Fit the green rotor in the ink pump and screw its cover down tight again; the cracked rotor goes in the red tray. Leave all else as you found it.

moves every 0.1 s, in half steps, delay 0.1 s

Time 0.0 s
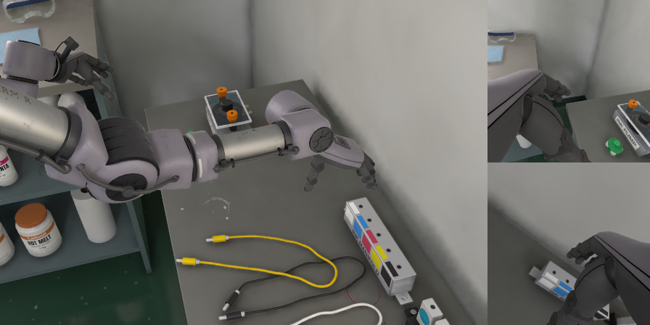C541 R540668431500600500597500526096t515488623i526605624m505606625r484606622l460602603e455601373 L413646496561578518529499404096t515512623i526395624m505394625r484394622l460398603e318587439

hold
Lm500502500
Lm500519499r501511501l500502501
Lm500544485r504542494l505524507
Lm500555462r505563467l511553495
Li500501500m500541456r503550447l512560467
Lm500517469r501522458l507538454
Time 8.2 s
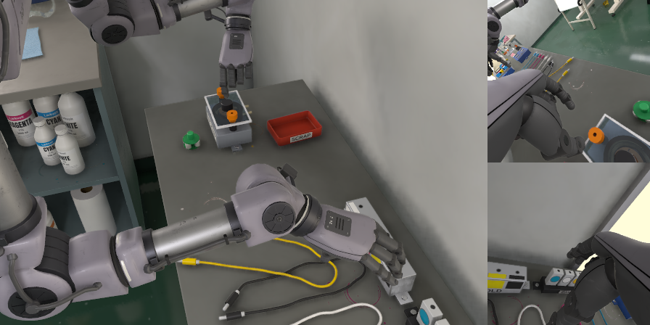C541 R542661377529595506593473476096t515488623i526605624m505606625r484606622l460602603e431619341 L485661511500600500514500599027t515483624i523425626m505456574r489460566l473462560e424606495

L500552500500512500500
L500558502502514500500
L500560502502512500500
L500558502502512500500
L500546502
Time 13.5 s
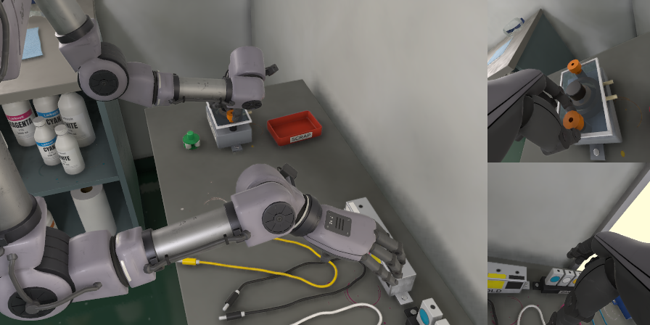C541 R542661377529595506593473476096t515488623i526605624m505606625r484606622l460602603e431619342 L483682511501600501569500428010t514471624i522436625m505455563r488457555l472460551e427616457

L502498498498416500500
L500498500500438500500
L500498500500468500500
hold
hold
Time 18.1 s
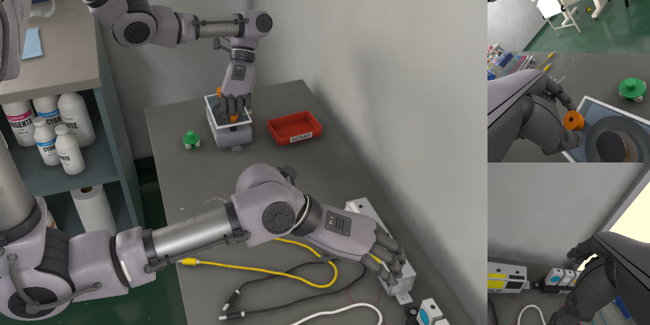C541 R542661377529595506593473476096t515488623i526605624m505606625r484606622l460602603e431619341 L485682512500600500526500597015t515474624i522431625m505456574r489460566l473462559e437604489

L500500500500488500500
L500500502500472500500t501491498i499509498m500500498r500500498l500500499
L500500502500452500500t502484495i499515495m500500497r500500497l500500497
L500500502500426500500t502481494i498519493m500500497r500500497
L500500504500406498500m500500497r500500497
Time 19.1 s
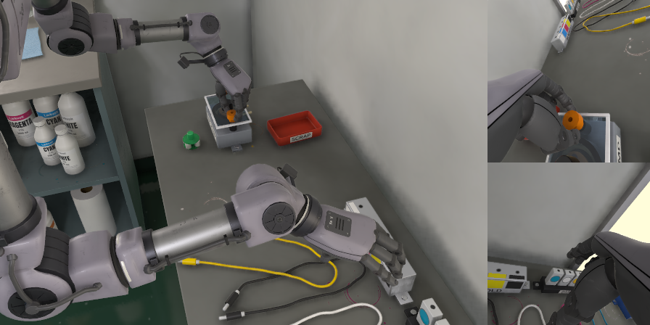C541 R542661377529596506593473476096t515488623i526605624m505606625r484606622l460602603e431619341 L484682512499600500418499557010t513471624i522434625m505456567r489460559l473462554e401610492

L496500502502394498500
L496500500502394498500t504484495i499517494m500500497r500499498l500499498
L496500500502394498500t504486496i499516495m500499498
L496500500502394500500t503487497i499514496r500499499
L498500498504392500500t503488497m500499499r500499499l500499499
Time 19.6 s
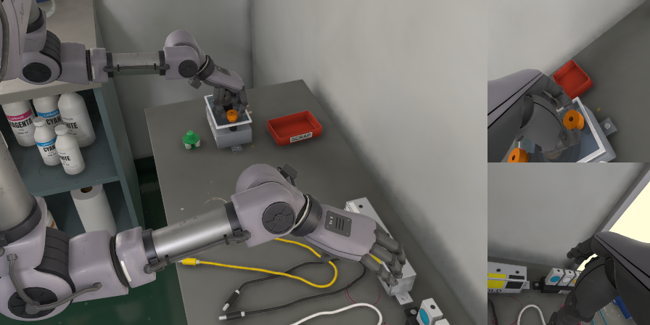C541 R542661377529595506593473476096t515488623i526605624m505606625r484606622l460602603e431619341 L484682513500600499407500464011t515471624i522434625m505456563r488458556l472461552e389616474

L498500498504394500500i499513496
L498500498502394502500t502489497i499512496r500499500
L498500498502394502500t502490498i499511497
L500500498502394502500
L500500496502392502500t502489497
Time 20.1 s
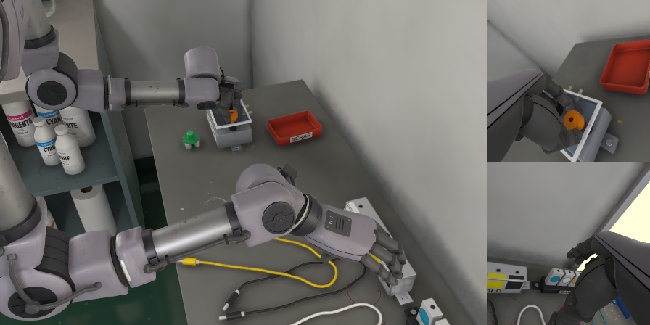C541 R542661377529595506593473476096t515488623i526605624m505606625r484606622l460602603e431619342 L483682512501600500478500403012t515472624i522434625m505455562r488457556l472460551e401619456

L500500498500392502500
L500500498500392502500t503490497i499509497
L502500498500394502500t503491498
L502500498500394502500t503490498
L502498498500398502500t503486496i499513496
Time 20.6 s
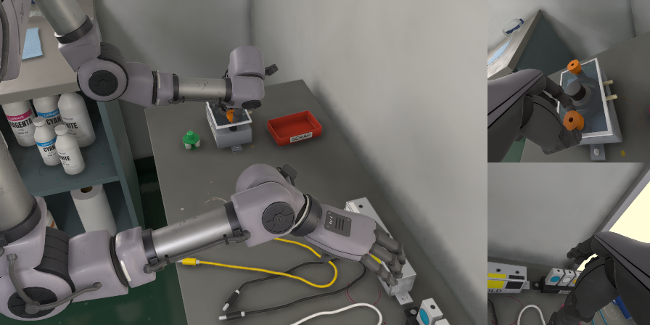C541 R542661377529595506593473476096t515488623i526605624m505606625r484606622l460602603e431619342 L483682511501600501569500428012t514472624i522435625m505455562r488457556l472460551e426616457

L502498498498416502500t503482495i498516495
L502498500498438500500
L500498500498466500500i499517494
Lt504483495i499516494
L500500500498498502500t504485496i499514495
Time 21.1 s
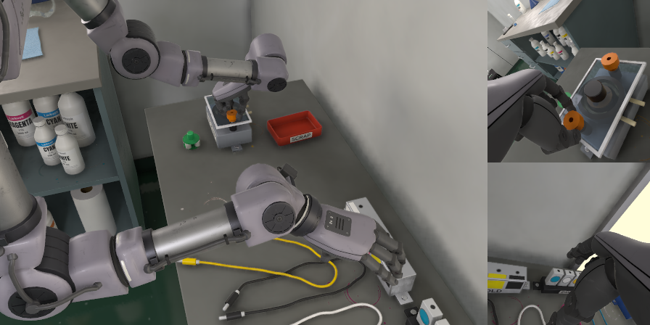C541 R542661377529595506593473476096t515488623i526605624m505606625r484606622l460602603e431619341 L484682511500600501597500476012t514472624i522435625m505455562r488457556l472460551e442609466

Lt504486496i499513496
L500498500500500500500
hold
hold
Lt502490497i499510497
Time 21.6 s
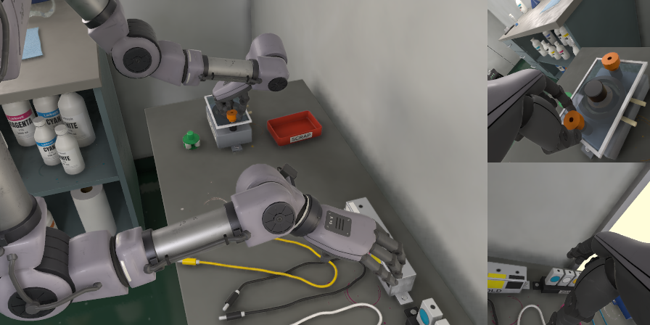C541 R542661377529595506593473476096t515488623i526605624m505606625r484606622l460602603e431619341 L484682511500600500597500476012t515472624i522435625m505455562r488457556l472460551e442609466

L500500500500502500500t501497499i500503499
L500500500500506500500t500501500i500499500
L500500500500510500500
L498500500500526500500i500499500
L498500500500548500500t500501500
L496502500500574500500t500503500i500497500
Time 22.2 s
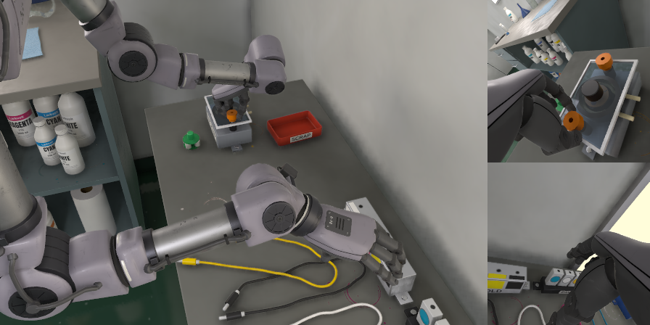C541 R542661377529595506593473476096t515488623i526605624m505606625r484606622l460602603e431619341 L484682511500600500594500467015t514474624i522433625m505455562r488457556l472460551e440610465

L496502500500594500500t500507500i500495500m500501503r500501503l500501502
L496500502500604500500t500505500m500502507r500501505l500501504
L498500502500608498500i500498500m500502507r500501505l500501504
L498500502502606498500m500501507r500501505l500501505
L498500504502606498500m500500505r500501505l500501504
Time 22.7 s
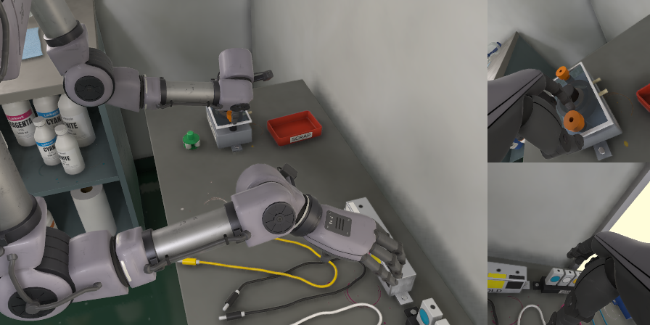C541 R542661377529595506593473476096t515488623i526605624m505606625r484606622l460602603e431619341 L483682511500600499530499405022t514479624i523428625m505457569r488458561l473461555e420618455

L500500504500608498500r500502504l500501504
L502500504500608498500m500499502
L502500502500606498500
L502500502500608498500
L502498504500610498500
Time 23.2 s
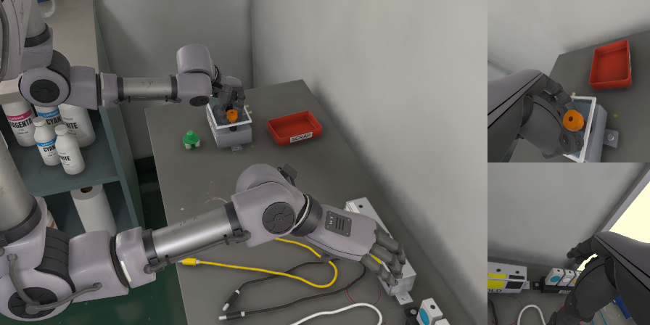C541 R542661377529595506593473476096t515488623i526605624m505606625r484606622l460602603e431619341 L483682512499600500438500422022t514480624i523428625m505456574r489460566l473462559e397619458

L504498504498608498500
L504498502498606500500
L504498502498606500500
L506498500498608498500
L506498500496606500500
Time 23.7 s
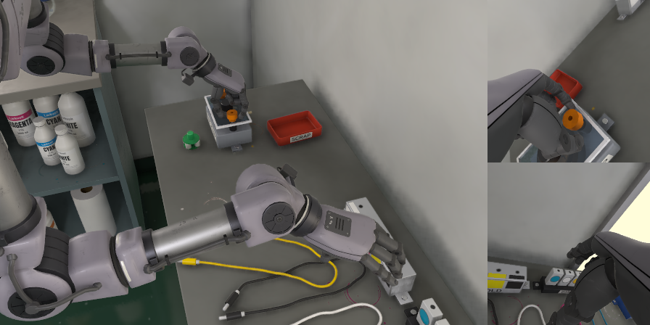C541 R542661377529595506593473476096t515488623i526605624m505606625r484606622l460602603e431619341 L484682513499600502400499509022t514480624i523428625m505456574r489460566l473462559e389614479

L504498498496608500500
L504496498496608500500
L504496498496606500500
L504498498498608502500
L504498496498608502500
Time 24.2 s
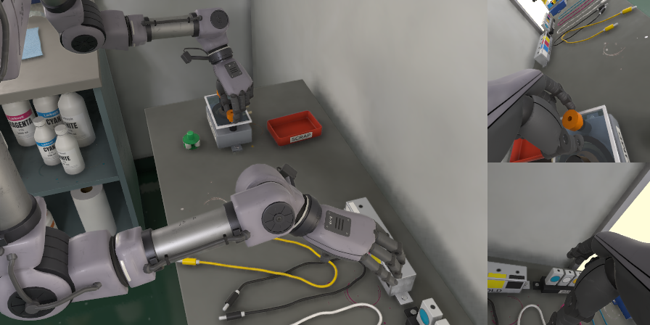C541 R542661377529595506593473476096t515488623i526605624m505606625r484606622l460602603e431619342 L485682512501600501452499588022t514480624i523428625m505456574r489460566l473462559e408609494

L502498494498604502500
L502496494498586502500
L500496496498562504500
L500498498500534504500
L500498498500512502500
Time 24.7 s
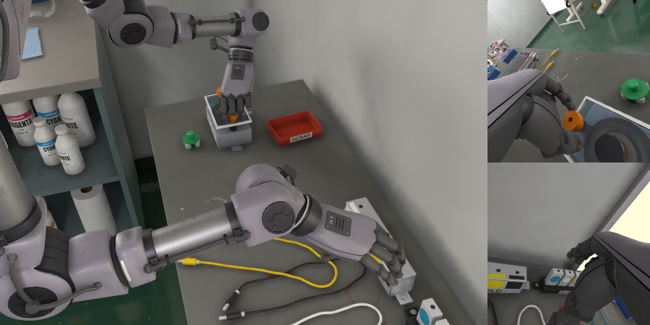C541 R542661377529595506593473476096t515488623i526605624m505606625r484606622l460602603e431619342 L485682512501600500525500597022t514480624i523428625m505456574r489460566l473462559e435605490

hold
hold
Lt501498500i500501500
Lt501495500i500504500
L500500500500498500500
Lt500496500i500504500
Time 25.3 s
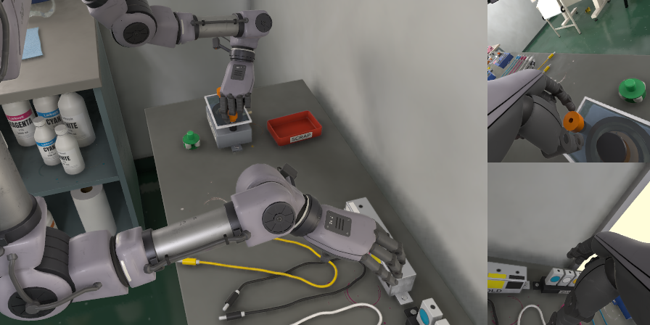C541 R542661377529595506593473476096t515488623i526605624m505606625r484606622l460602603e431619341 L485682511500600500527500596020t515478624i523429625m505456574r489460566l473462559e437604489

L500500502500494500500t500496500i500504500
L500500502500488500500t500499500i500501500
L500500502500472500500t500493498i499507498m500500499r500500499l500500499
L500500500500452500500t501486496i499514495m500500497r500500497l500500497
L500500502500426500500t502485496i499516495
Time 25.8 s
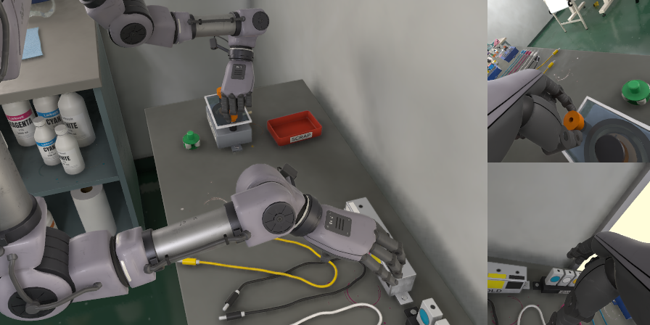C541 R542661377529595506593473476096t515488623i526605624m505606625r484606622l460602603e431619341 L485682512500600500520500598014t515474624i522433626m505456574r489460566l473462559e434605490

L500500504500406500500t503484496i499516495m500500497r500500497
L500500504500394498500t503483495i498518494m500500497r500500497l500500498
L498500504500392498500t503483495m500500497l500500498
L498500504500392498500m500500497r500500497l500500498
L498500504500392498500t504483495m500500497r500499497l500499498
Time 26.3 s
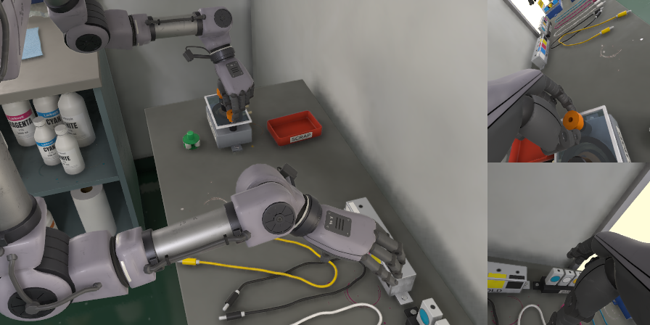C541 R542661377529595506593473476096t515488623i526605624m505606625r484606622l460602603e431619341 L485682512499600501446499584011t514471624i522435625m505456569r489460561l473462556e407609494

L498500504502394498500
L496500502502394498500m500500497r500499498l500499498
L496500502502394498500
L496500502502394498500
L496500500502396500500m500499498r500499499l500499499
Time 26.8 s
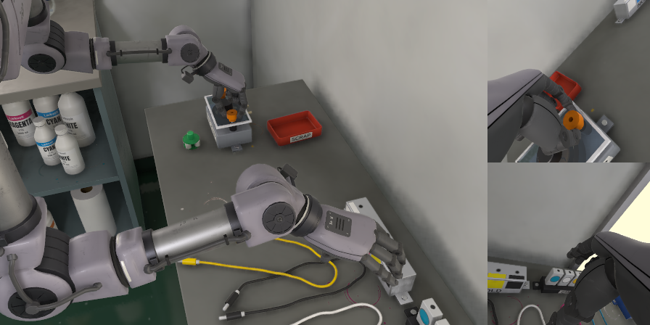C541 R542661377529595506593473476096t515488623i526605624m505606625r484606622l460602603e431619341 L484682512499600499400499491011t514471624i522434625m505456565r488459557l473461552e389614479

L498500498502394500500
L498500498502392500500
L498500498502392500500
L498500498502392502500
L498500498502394502500
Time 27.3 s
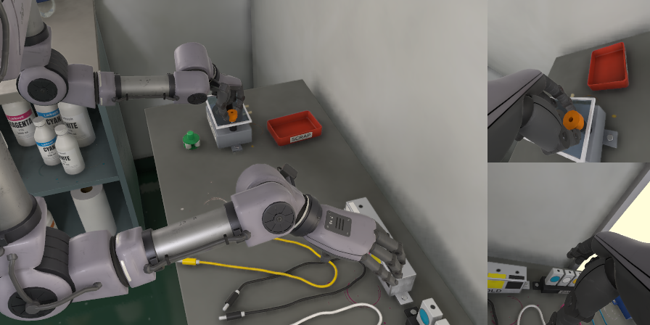C541 R542661377529595506593473476096t515488623i526605624m505606625r484606622l460602603e431619342 L483682512501600499451500413011t514471624i522435625m505455563r488458556l472460552e397619458

L500500498502394502500
L500500498500392502500
L500500498500392502500
L500500498500394502500
L500500498500396500500
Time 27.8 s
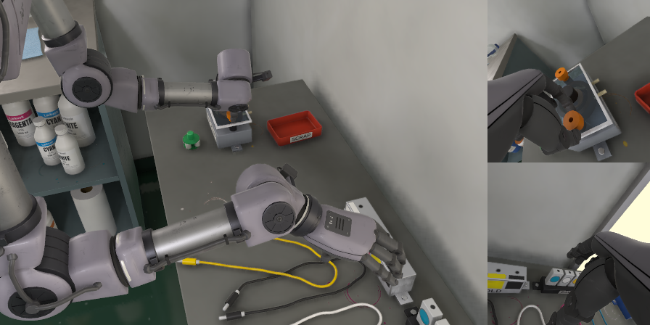C541 R542661377529595506593473476096t515488623i526605624m505606625r484606622l460602603e431619342 L483682511501600500537500407012t514471624i522435625m505455563r488458556l472460551e422617455

L502500498498398500500t505486496i499515495r500499499l500500499
L502500498498414502500t505484495i499517494
L502500500498440502500t504486496i499515495
L500500500500466500500t504483495i499517494
Lt503490498i499512497
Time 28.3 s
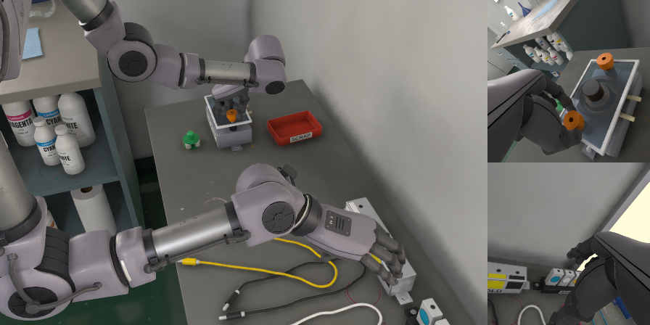C541 R542661377529595506593473476096t515488623i526605624m505606625r484606622l460602603e431619342 L484682511500600500596500472012t515472624i522435625m505455563r488457555l472460551e441610465

L500500500t502494499i499507498
hold
Lt502494499i500506499
Lt501498500i500502500
L500500500500502500500t500500499i500501500
L500500500500506500500t500501500i500500499
L500502500500512500500i500499500
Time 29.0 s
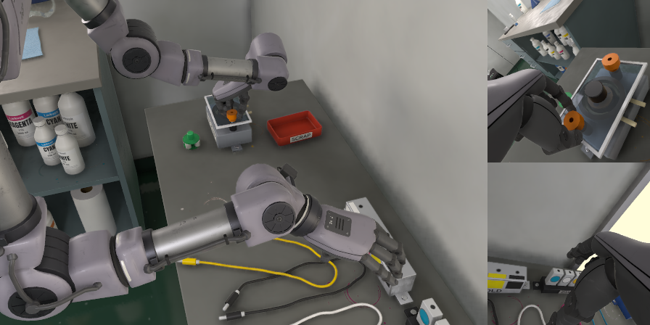C541 R542661377529595506593473476096t515488623i526605624m505606625r484606622l460602603e431619341 L484682511500600501597500476014t515473624i522434626m505455563r488457555l472460551e442609466

L500500500500528500500t500501500i500499500
L498500500500548500500t500503500i500497500
L498502500500572500500t500504500i500496500m500501503r500501503l500501502
L496502500500592500500t500504500m500501506r500503506l501502505
L496500502500602500500r500503507l501502506
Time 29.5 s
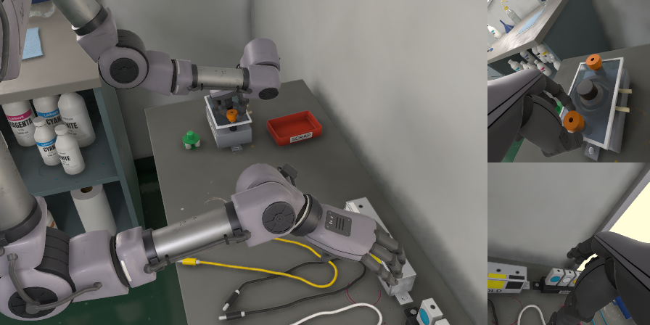C541 R542661377529595506593473476096t515488623i526605624m505606625r484606622l460602603e431619341 L484682511500600500587500450018t515476624i522431625m505455563r488457555l472460551e434613461

L496500502502608500500i500499500m500500506r500501506l500501505
L500500504502606498500i500499500m500500506r500500505l500500504
L500500504500606498500
L500500504500606500500
L500500504500608498500m500500501l500500501
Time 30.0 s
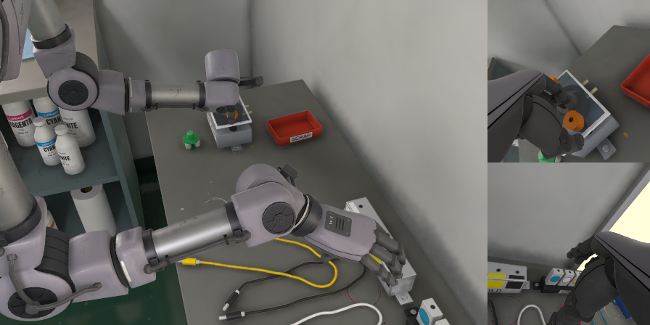C541 R542661377529595506593473476096t515488623i526605624m505606625r484606622l460602603e431619341 L483682512500600500501500400022t515479624i523428626m505456573r489460565l473462559e410619454

L500500504500608498500
L500498504500608498500
L504498502498606498500
L504498502498608498500
L504500502498608498500
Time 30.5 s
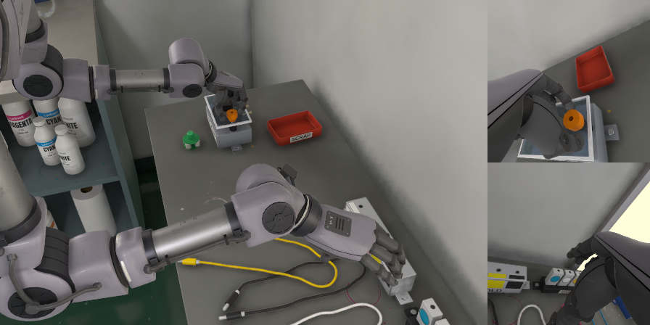C541 R542661377529595506593473476096t515488623i526605624m505606625r484606622l460602603e431619341 L483682512499600501418499443022t515479624i523428626m505456574r489460566l473462560e391618465

L504498502498608498500
L506498502498608500500
L506498500498608500500
L506496498496610500500
L504496498496606500500
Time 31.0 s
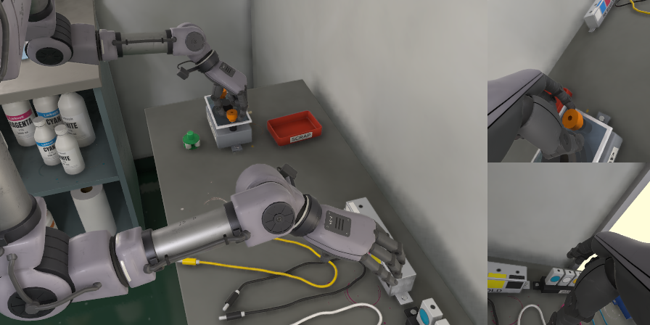C541 R542661377529595506593473476096t515488623i526605624m505606625r484606622l460602603e431619341 L484682513500600502407499538022t515479624i523428626m505456574r489460566l473462560e394611488

L504498498496606502500
L504498498498606502500
L504496496498608502500
L502496494498604502500
L500496494498586504500
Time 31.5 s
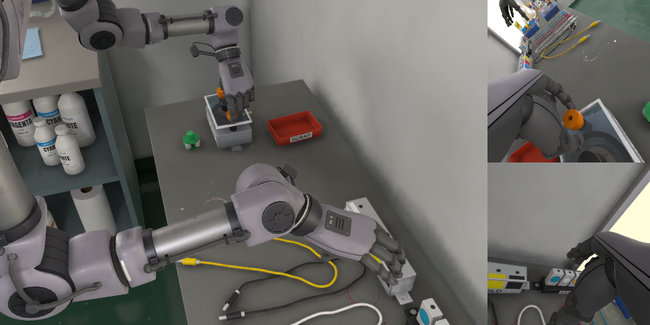C541 R542661377529595506593473476096t515488623i526605624m505606625r484606622l460602603e431619342 L485682512501600502479499598022t515479624i523428626m505456574r489460566l473462560e421608493

L500496496498562504500
L500498498500534504500
L500498498500512502500
hold
hold
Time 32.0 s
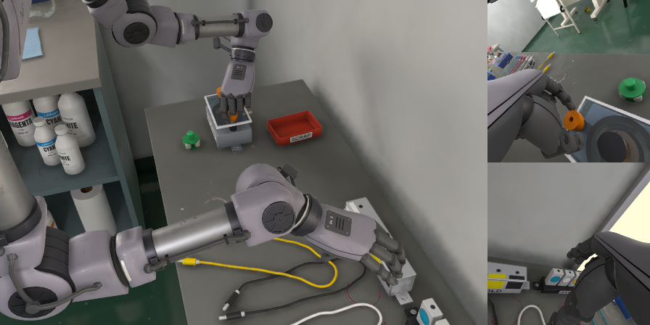C541 R542661377529595506593473476096t515488623i526605624m505606625r484606622l460602603e431619342 L485682511501600500527500596022t515479624i523428626m505456574r489460566l473462560e437604489

L502500502t500499500i500502500
Lt500496500i500505500
L500500500500498500500
Lt500496500i500505500
L500500500500494500500t500497500i500504500
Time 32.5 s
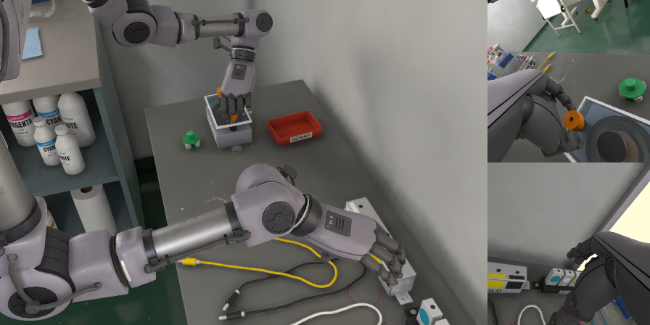C541 R542661377529595506593473476096t515488623i526605624m505606625r484606622l460602603e431619341 L485682512500600500526500596017t515476624i522432626m505456574r489460566l473462560e437604489

L500500502500488500500t500497500
L500500502500472500500i500504499
L500500502500452500500t501492498i499510497m500500497r500500498l500500498
L500500504500426500500t502487497i499515495r500500497
L500500504500406498500t502485496i499516495m500500497l500500497
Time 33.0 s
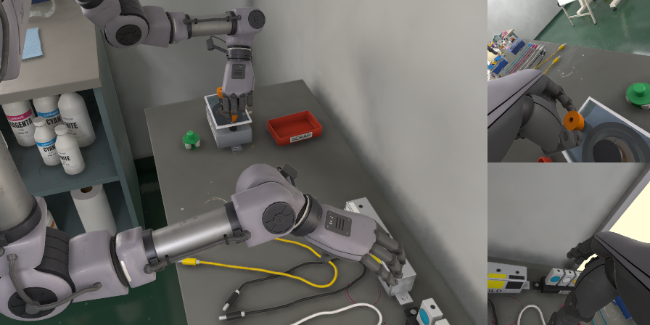C541 R542661377529595506593473476096t515488623i526605624m505606625r484606622l460602603e431619341 L485682512500600500506500600013t515473624i522434626m505456573r489460565l473462559e430606491

L498500504500394498500t502484495i499518493m500500497r500500497
L498500504500394498500t502484495i498519493m500500497r500500497l500500498
L498500504500394498500t503484495m500500497l500500498
L498500504500394498500m500500497r500499497l500500498
L498500504500392498500m500500497l500500498
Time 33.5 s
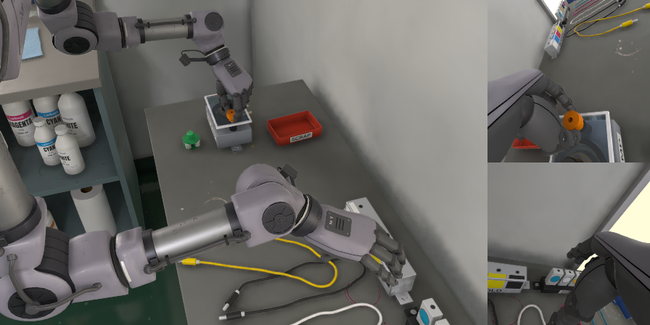C541 R542661377529596506593473476096t515488623i526605624m505606625r484606622l460602603e431619341 L485682512499600500424499565011t513472624i522435625m505456568r489460560l473462555e401610492

L496500504502392498500
L496500502502392498500t504484495m500500497r500499498l500499498
L496500500502394498500
L496500498502394500500
L496500498502394500500m500499499r500499499l500499499
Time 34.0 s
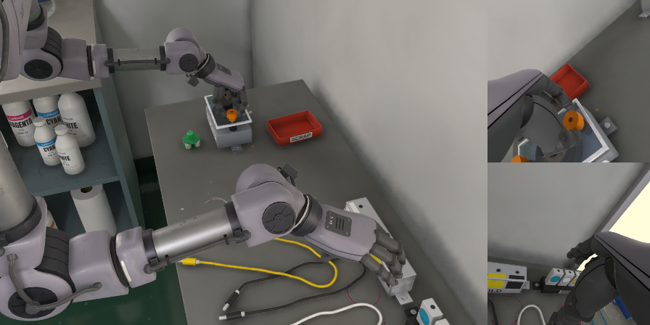C541 R542661377529595506593473476096t515488623i526605624m505606625r484606622l460602603e431619341 L484682513500600499404500473011t515472623i522435625m505456564r488458557l473461553e389615474

L498500498504392500500
L498500496504392502500
L498500496502392502500
L498500498502392502500
L500500496502394502500
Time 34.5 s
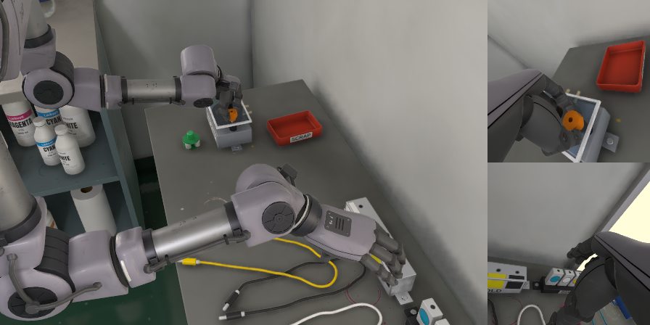C541 R542661377529595506593473476096t515488623i526605624m505606625r484606622l460602603e431619342 L483681512501600499469500405012t515472623i522435625m505455563r488457556l472461552e401619456

L502498496500394502500
L502498496500394502500
L502498496500392504500
L502496496498394504500
L502494498498396502500
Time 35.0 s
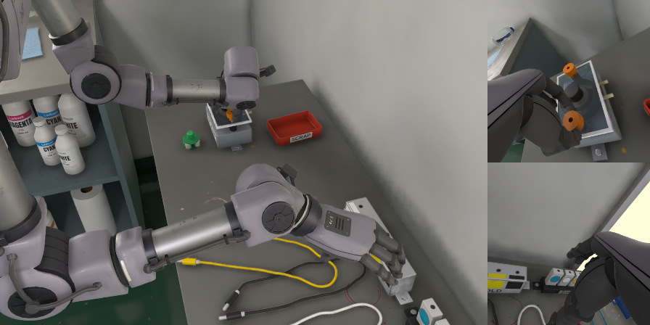C541 R542661377529595506593473476096t515488623i526605624m505606625r484606622l460602603e431619342 L483682511502600500561499421012t515472623i522435625m505455563r488457556l472461552e426616457

L502494498498416504500
L502496498498438504500
L502498498498466502500
L500498500500488502500
Lt503486497i499515495l500499499
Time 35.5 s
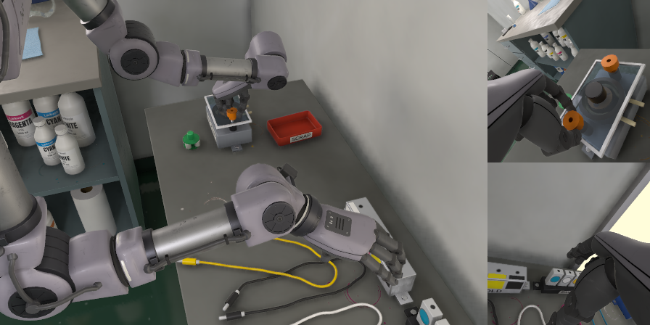C541 R542661377529595506593473476096t515488623i526605624m505606625r484606622l460602603e431619341 L484681511501600501597500476012t515472623i522435625m505455563r488457556l472461552e441610466

Lt502493498i499509497r500500499
L500498500498502500500t502495499i499507498
L500488500498508500500
L500474500500516500500i500506499
L498464498500536500500r500500501
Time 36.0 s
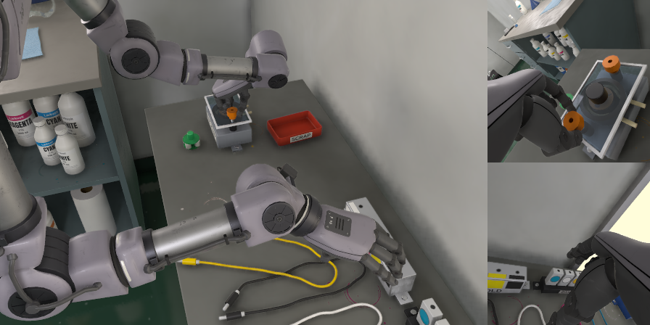C541 R542661377529595506593473476096t515488623i526605624m505606625r484606622l460602603e431619341 L484679511500600500597500474014t515474624i522435625m505455563r488457555l472460551e441610466

L492462494500554500500t501494499m500500501l500500501
L481472483500566500500
L469486473500570500500t501492498i499508497
L461494467500572500500t501490498i499510497
L459500465502570500500t501488497i499511496m500500499l500500499
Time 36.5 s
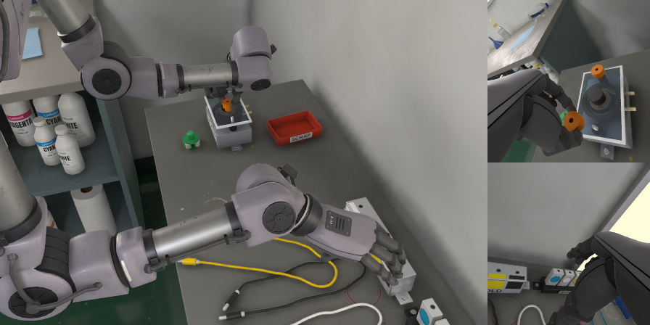C541 R542661377529595506593473476096t515488623i526605624m505606625r484606622l460602603e431619341 L480672508500600500574499432014t515474624i522435625m505455564r488457556l472460552e426616456

L459502463502572500500t502487497i499512496
L459502465500572500500t502486497i499513496
L459500465500570500500t502486496
L457500464500572500500t502485496i499514496
L459504463500570500500
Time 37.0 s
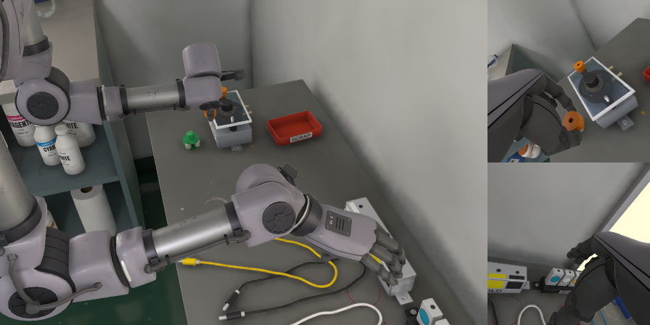C541 R542661377529595506593473476096t515488623i526605624m505606625r484606622l460602603e431619341 L469671499500600500517500401012t515473624i522436625m505455563r488457556l472460551e399618440

L461510467500570500500
L469538473500568498500
L475568479500564498500
L486594490500552500500
L496600498498540500500
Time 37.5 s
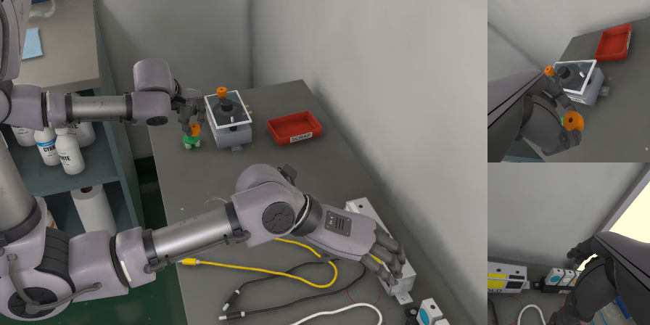C541 R542661377529596506593473476096t515488623i526605624m505606625r484606622l460602603e431619341 L460679491499600501455500411012t514472624i522435626m505455563r488457556l472460551e377613435

L500590502498530500500
L500572502500520498500
L500548500500512498500
L500528502
L502512502t503488497i499513496r500500499
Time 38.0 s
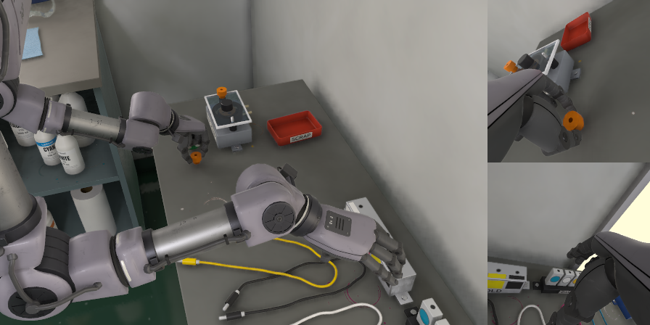C541 R542661377529595506593473476096t515488623i526605624m505606625r484606622l460602603e431619341 L460700490500600501434500425012t514472624i522436626m505455563r488457556l472460551e377614443

Lt503493499i499508498
Lt503495499i500506498r500499500
Lm500500501r500500501l500500501
Lt501495499i500505499
Lt500498500i500502500r500501500l500501500
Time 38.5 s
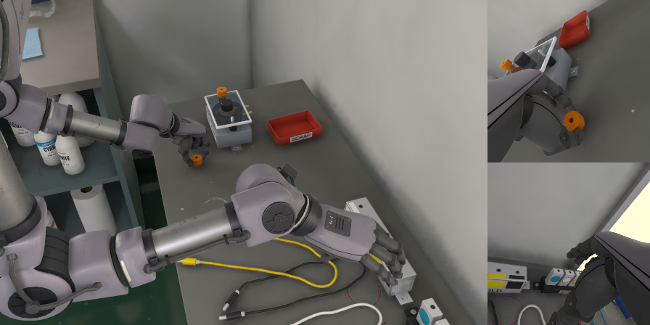C541 R542661377529595506593473476096t515488623i526605624m505606625r484606622l460602603e431619341 L460701490500600500433500425013t516474624i522435626m505455563r488457556l472460551e378615444

Lt499500500i500500501m500500499r500500499l500500499
Lt499500500i500499500m500500499
Lt500501500
Li500499500
Lt500503500i500497500
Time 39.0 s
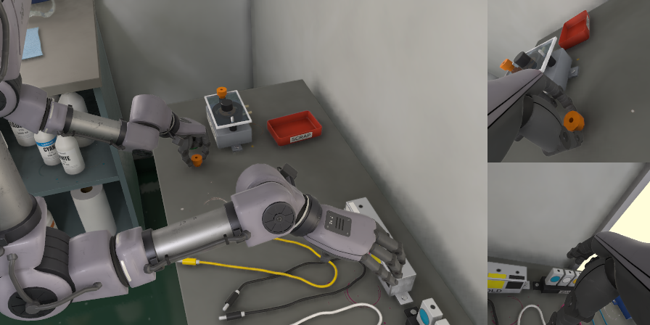C541 R542661377529595506593473476096t515488623i526605624m505606625r484606622l460602603e431619341 L460701490500600500433500425015t515475624i522433626m505455563r488457555l472460550e378615444

Lt500507500i501493500m500501503r500501503l500501503
Lt500508500i501491499m500501506r500502506l501502505
Lt500505500m500500507r500502508l501502506
Li500497500m500500506r500502506l500501505
Lm500500505r500501504l500501504
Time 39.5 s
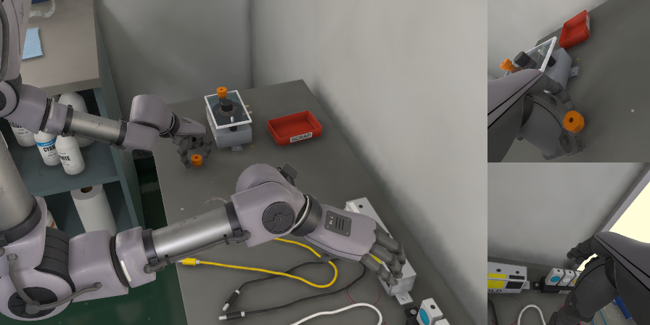C541 R542661377529595506593473476096t515488623i526605624m505606625r484606622l460602603e431619341 L460701490500600500433500425027t515482624i523425625m505456568r489459561l473462555e378615444

L500496500m500500504r500500502
L500478500500506500500r500500502
L500452500500516500500
L500424502500524500500
L500404504500532500500
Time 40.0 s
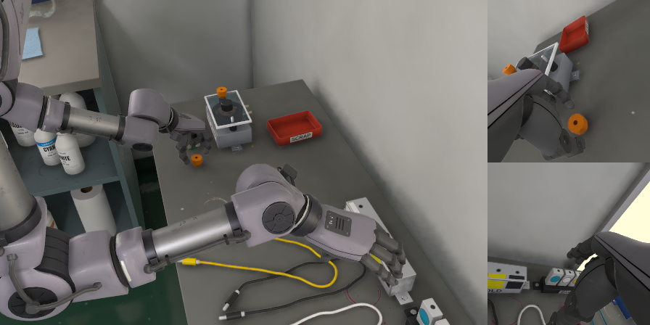C541 R542661377529595506593473476096t515488623i526605624m505606625r484606622l460602603e431619341 L460696490500600500430500429028t515483624i523424626m505456574r489460566l473463559e375614443

L505400518500544502500
L513412536500556502500
L522444559500566500500
L525476577498572500500
L527494589498574500500
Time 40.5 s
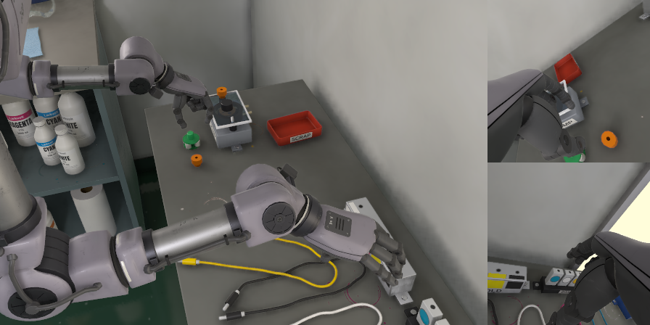C541 R542661377529595506593473476096t515488623i526605624m505606625r484606622l460602603e431619341 L462674497500600501406500466028t515483624i523424626m505456574r489460566l473463559e365610461

L529498593500572500500
L529500595500574500500
L529500595500572502500
L529500597500572502500
L531498595500572500500
